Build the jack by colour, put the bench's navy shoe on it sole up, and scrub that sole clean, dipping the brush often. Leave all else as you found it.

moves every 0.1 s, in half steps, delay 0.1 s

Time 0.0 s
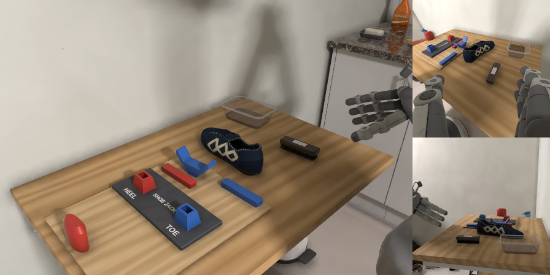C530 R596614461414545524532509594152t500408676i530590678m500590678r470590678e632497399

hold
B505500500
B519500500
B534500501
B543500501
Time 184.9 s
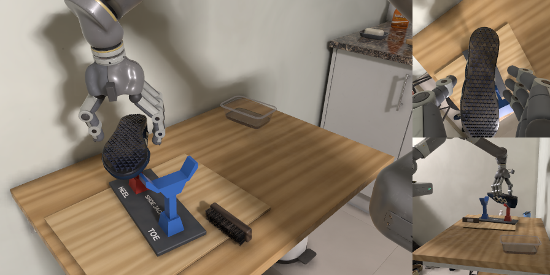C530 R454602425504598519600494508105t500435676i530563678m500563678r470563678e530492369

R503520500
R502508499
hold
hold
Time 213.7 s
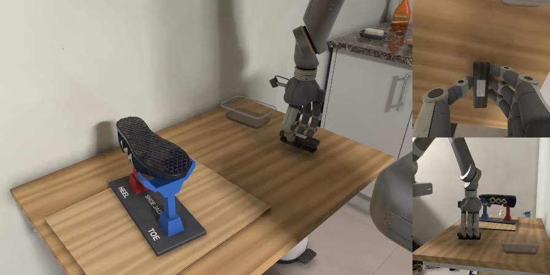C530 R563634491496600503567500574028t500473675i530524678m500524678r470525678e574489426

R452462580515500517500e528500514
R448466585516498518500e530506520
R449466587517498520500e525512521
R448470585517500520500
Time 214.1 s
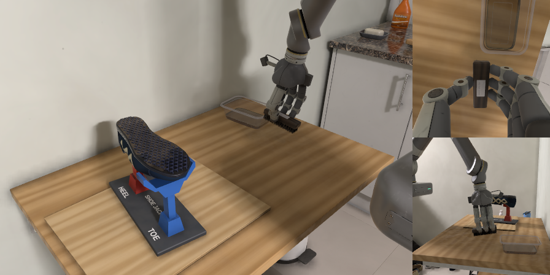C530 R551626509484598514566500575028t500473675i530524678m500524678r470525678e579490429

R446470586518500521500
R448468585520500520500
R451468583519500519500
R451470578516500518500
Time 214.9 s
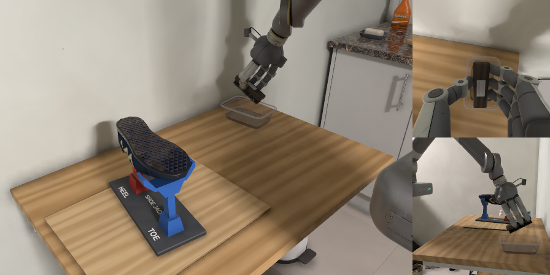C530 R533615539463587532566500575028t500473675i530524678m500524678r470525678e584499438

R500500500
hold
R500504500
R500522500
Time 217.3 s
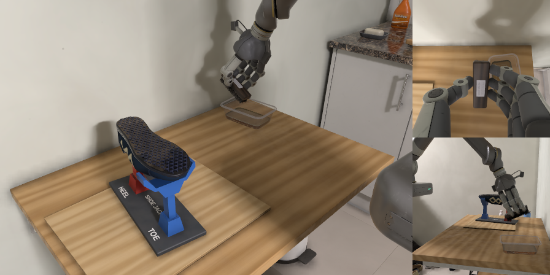C530 R518605517468589532579507560028t500473675i530524678m500524678r470525677e570486420

R439468420487520499500
R440468418487520499500
R441470419489520498500
R440470418489520498500
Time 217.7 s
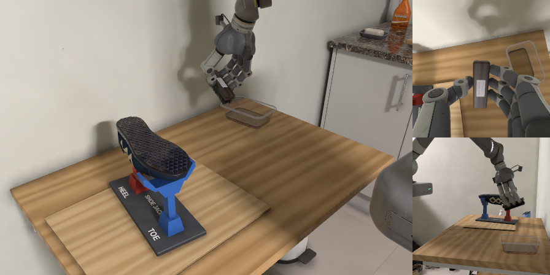C530 R505598499473592529588511547028t500473675i530524678m500524678r470525677e561480405

R440472418489520498500
R440472418489520498500
R440474418488520497500
R440472418488520497500
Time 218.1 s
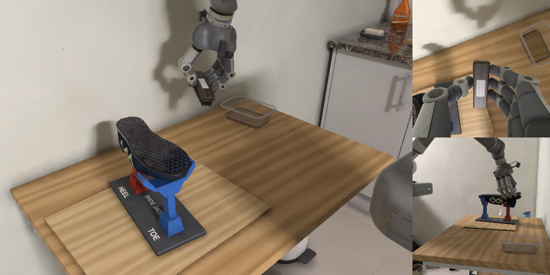C530 R492592481478594525594514531028t500473675i530524678m500524678r470525677e554478391

R439474420486522495500
R439476420487522492500
R438478419487522492500e471510464
R440478418487522492500t500522492
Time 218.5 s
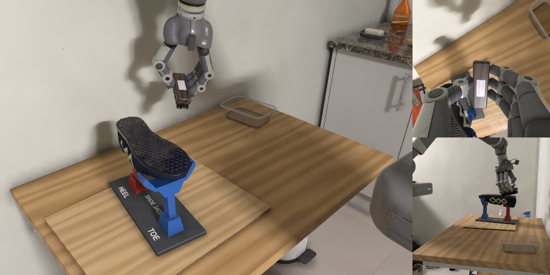C530 R478586463486597519598512514028t500473675i530524678m500524678r470525677e547479381

R441480419485520493500
R438482419485520493500
R438486419487522492500
R440488418487522492500
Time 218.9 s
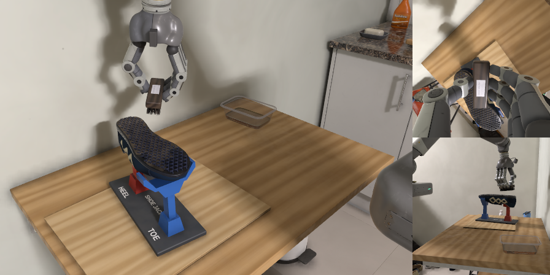C530 R465582444494599510600507496028t500473675i530523678m500524678r470525677e540483375

R441492419485522493500
R444496427486520495500
R456498443489516495500
R468500456492510496500
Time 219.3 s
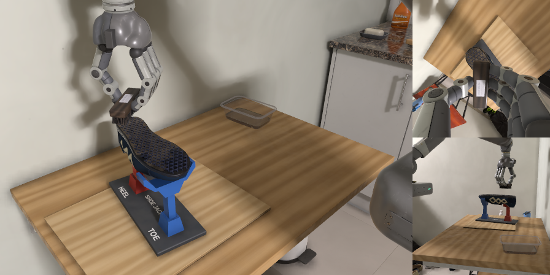C530 R453581428499600502598501480028t500473675i530523678m500524678r470525677e533490372

R485500476
R495500494498502501500
hold
hold
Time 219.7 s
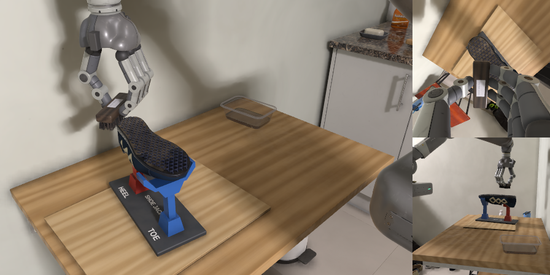C530 R451581425500600500598500478028t500473675i530523678m500524678r470525677e532491371

hold
hold
R495504544
R486510589
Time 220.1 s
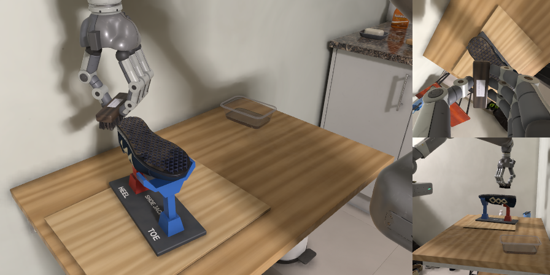C530 R451581428500600500598500478028t500473675i530523678m500524678r470525677e531493373

R481516620
R480520621
R486536597
R491554566
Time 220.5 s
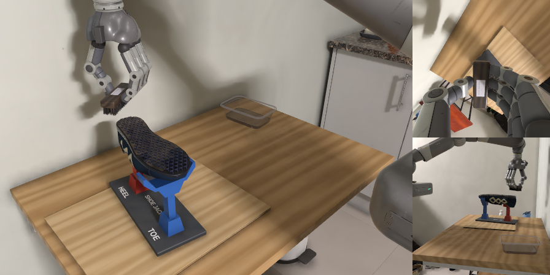C530 R447586452501600500598499478028t500473675i530523678m500524678r470525677e524509392

R494544532498500501500
R501524504
R517506473
R534498445
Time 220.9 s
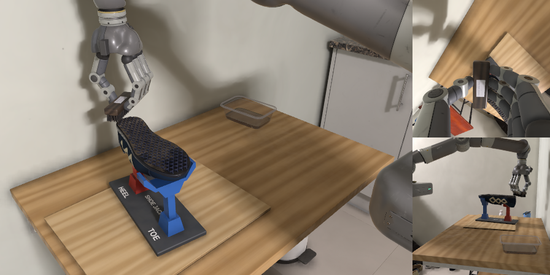C530 R448593454500600499598500478028t500473675i530523678m500524678r470524677e524511393

R544498431
R548500420
R554502408502498499500
R559502395503498500500
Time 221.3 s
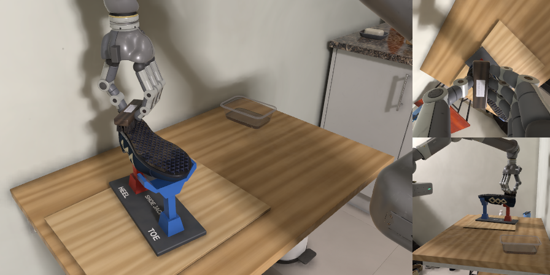C530 R458593438499600500598501478028t500473675i530523678m500524677r470524677e531493377

R565502386
R560504402
R534504448
hold
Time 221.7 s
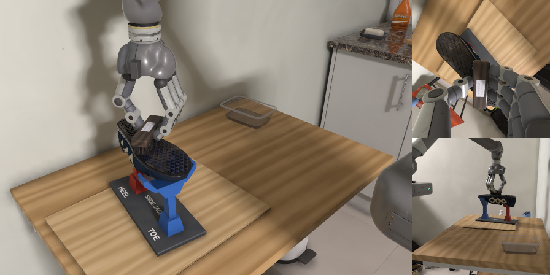C530 R469592419498600501598503479028t500472675i530523678m500524677r470524677e542481365

R500504500
hold
R489500518
R460490567502500499500
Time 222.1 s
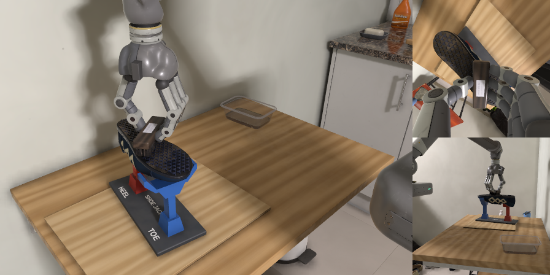C530 R468592420499600501598501479028t500472675i530523678m500524677r470524677e540482366

R436484609
R433492616
R441500605498500501500
R453504584498500501500
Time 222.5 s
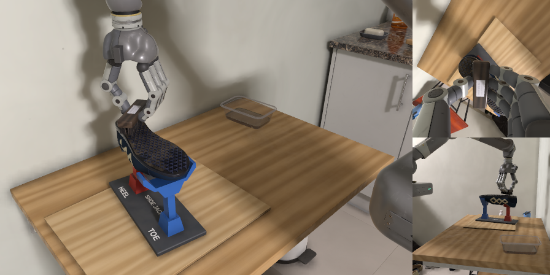C530 R455591443500600501598500478028t500472675i530523678m500524677r470524677e529497381

R463508564498500501500
R466508552498500501500
R467506549
R468508548500500500500
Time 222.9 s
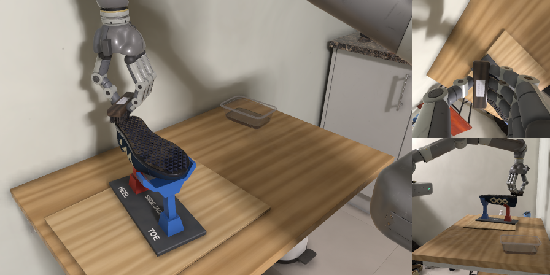C530 R447592455501600499598499478028t500472675i530523678m500524677r470524677e523513394

R492504516
R518500474
R531494448i500486495m500485495r500489497
R536498444
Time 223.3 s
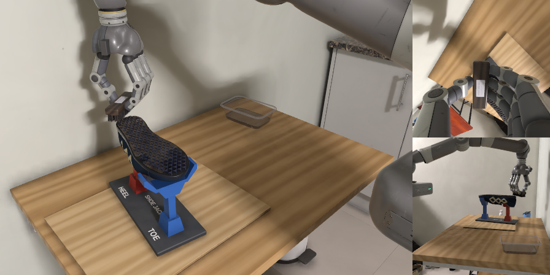C530 R449592452500600499598500478028t500472675i530523678m500524677r470524677e524509391

R537500446500500500500
R545500425500500500500
R553500407
R560502392502500499500
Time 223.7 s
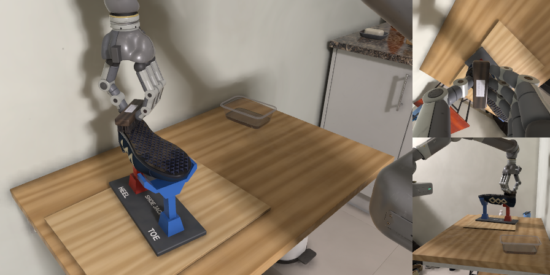C530 R458592437499600500598501478028t500472675i530523678m500524677r470524677e531493377

R569502385502500499500
R542498432502500499500
R482488530502500499500
R439488604
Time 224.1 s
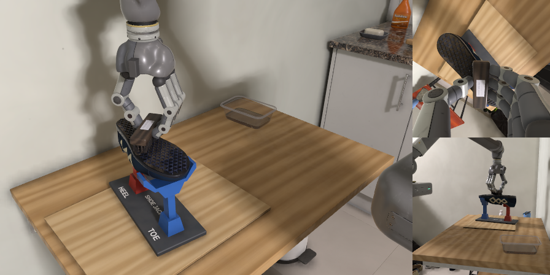C530 R465591425498600502598502479028t500472675i530523678m500524677r470524677e538485368

R434498620
R443502606497500500500
R455504580
R463508564498500501500
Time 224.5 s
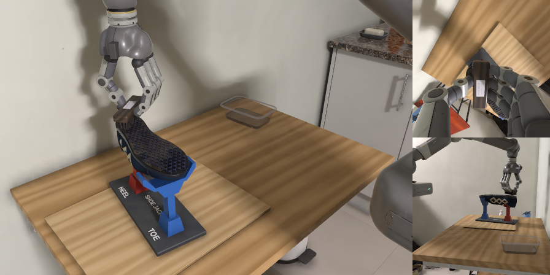C530 R452591447500600500598500478028t500472675i530523678m500524677r470524677e526502385

R467508554
R468508551498500501500
R472508543
R496506508500500500500
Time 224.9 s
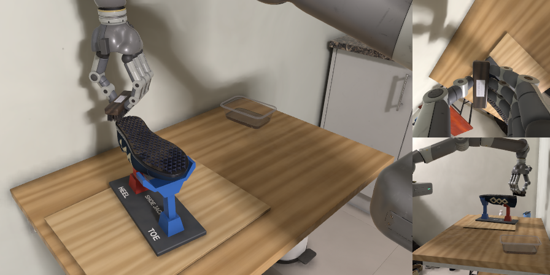C530 R445593458500600499598499478028t500472675i530523678m500524677r470524677e523517397

R521500467500500500500
R533496446
R535498447
R539500442
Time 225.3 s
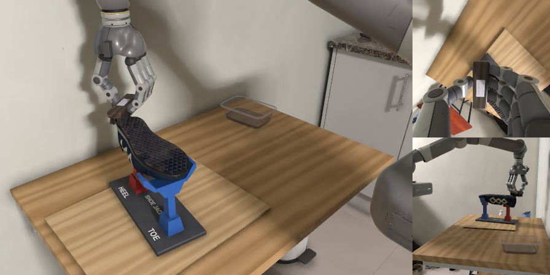C530 R451592449500600499598500478028t500472675i530523678m500524677r470524677e525505388

R547500421
R554502404503500500500
R561502391
R571502384
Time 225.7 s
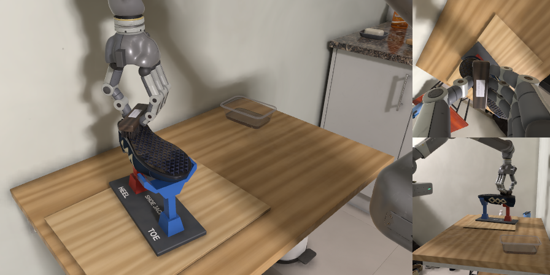C530 R462592430498600501598502478028t500472675i530523678m500524677r470524677e535488371

R531496450502500499500
R471488551
R435492612
R434500617
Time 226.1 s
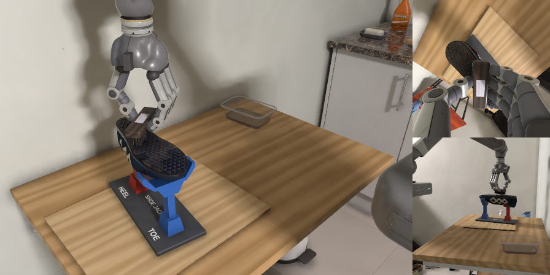C530 R460591434499600502598501478028t500472675i530523678m500524677r470524677e533490373

R446500599497500500500
R457502576
R463508562
R467508554500500500500
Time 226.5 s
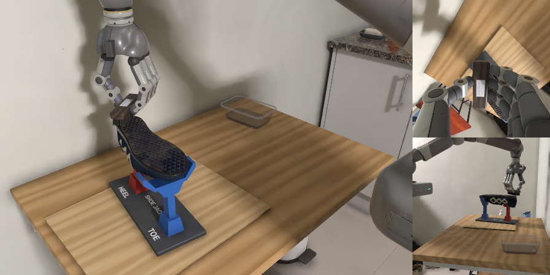C530 R450592451500600500598500478028t500472675i530523678m500524677r470524677e525506388

R468508551498500501500
R477508539498500501500
R503504500
R525498460
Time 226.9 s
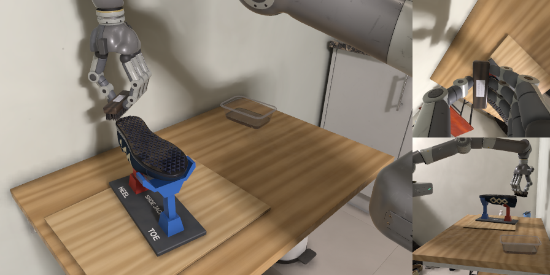C530 R446593458501600499598499478028t500472675i530523678m500524677r470524677e523516397

R535496442
R535498447
R540500439
R549502417
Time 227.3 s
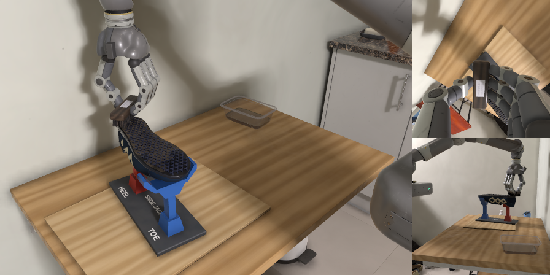C530 R454592445499600499598500478028t500472675i530523678m500524677r470524677e527500383

R556502400502498499500
R563502390
R568502386502500499500
R549502422
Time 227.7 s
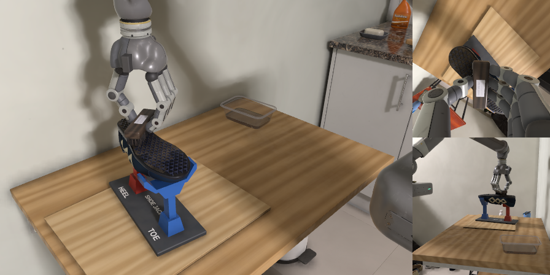C530 R467592422498600501598502479028t500472675i530523678m500524677r470524677e539483366

hold
R501504502
hold
hold
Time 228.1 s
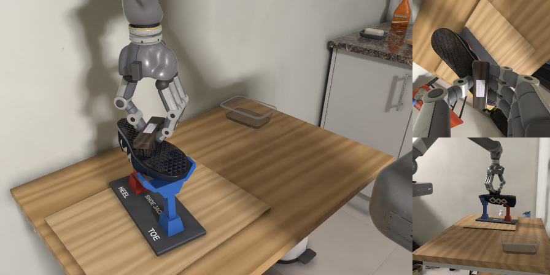C530 R469593419499600501598501478028t500472675i530523678m500524677r470524677e541481364

hold
R503478510500498500500
R511460522503494500500
R528472549507488502500
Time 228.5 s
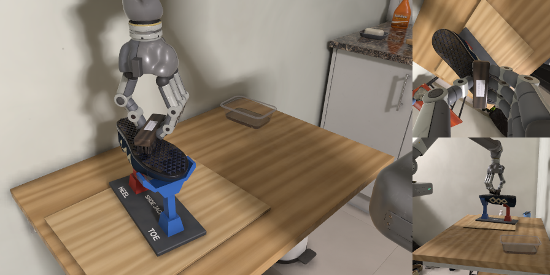C530 R470588421499600502598501480028t500472675i530523678m500524677r470524677e543479365

R541500577510482503500
R547516592510478503500
R550522595511476505500
R551522594514476505500
